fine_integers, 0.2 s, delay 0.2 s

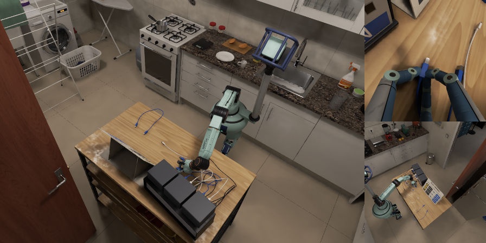R 637 43 14, 6 -61 -79, -100 -10 -1, 6, tips 0 -18 145, 5 5 145, -5 6 141. Base. Camera 1480 641 1574, -56 -41 -72, -64 77 6
63744,4327,1387,19409,-17682,6676,565,0,-1764,14543,505,467,14498,-473,641,14119,0,0,0

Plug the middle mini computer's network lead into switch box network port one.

63686,4201,4090,19370,-17659,6713,0,0,-66,13745,-1003,-832,13300,413,-270,13431,-3,1,2
